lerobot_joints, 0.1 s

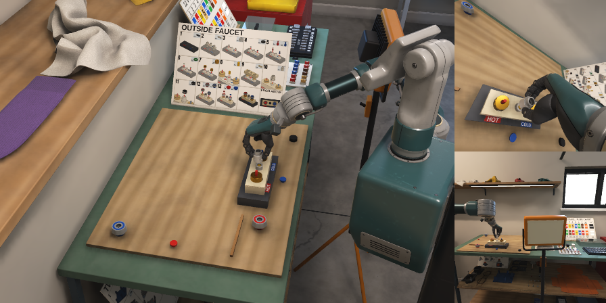R joints 95 70 -111 118 -129 51 -122, 516 -244 126, -1 -2 -100, 100 9 -1, 22, tips 15 27 124, 23 64 125, 6 64 125, -10 43 55, -22 42 51. Torso joints 787. Base. Camera -121 940 1152, 42 -67 -60, -85 -53 0
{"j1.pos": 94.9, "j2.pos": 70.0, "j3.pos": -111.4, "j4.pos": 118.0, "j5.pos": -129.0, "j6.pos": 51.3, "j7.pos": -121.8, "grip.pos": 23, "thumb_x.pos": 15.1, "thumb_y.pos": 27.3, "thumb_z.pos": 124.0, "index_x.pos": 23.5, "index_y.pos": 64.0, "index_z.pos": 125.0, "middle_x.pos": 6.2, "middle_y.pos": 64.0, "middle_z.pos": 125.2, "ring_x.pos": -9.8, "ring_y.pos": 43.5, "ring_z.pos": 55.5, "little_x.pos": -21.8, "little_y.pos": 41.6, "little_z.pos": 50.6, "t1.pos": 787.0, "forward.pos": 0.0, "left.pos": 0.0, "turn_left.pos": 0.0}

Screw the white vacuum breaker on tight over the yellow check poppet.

{"j1.pos": 94.7, "j2.pos": 70.4, "j3.pos": -111.5, "j4.pos": 118.3, "j5.pos": -129.6, "j6.pos": 51.0, "j7.pos": -121.5, "grip.pos": 7, "thumb_x.pos": 16.0, "thumb_y.pos": 41.1, "thumb_z.pos": 120.5, "index_x.pos": 22.6, "index_y.pos": 58.7, "index_z.pos": 123.4, "middle_x.pos": 6.0, "middle_y.pos": 56.7, "middle_z.pos": 122.4, "ring_x.pos": -9.9, "ring_y.pos": 42.9, "ring_z.pos": 55.6, "little_x.pos": -21.4, "little_y.pos": 41.6, "little_z.pos": 50.6, "t1.pos": 787.0, "forward.pos": -0.2, "left.pos": 0.1, "turn_left.pos": 0.0}
